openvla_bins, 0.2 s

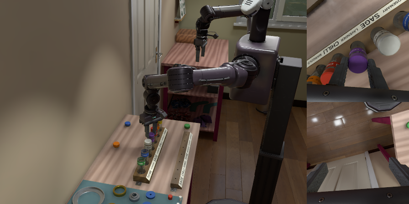R 294 -282 1805, -1 90 44, -41 40 -82, 110. L -13 160 1448, -2 89 46, -79 27 -55, 34. Base. Camera 912, 1 -90 -44

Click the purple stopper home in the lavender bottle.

128 128 128 128 128 128 255 128 129 128 128 128 128 130 128 128 128
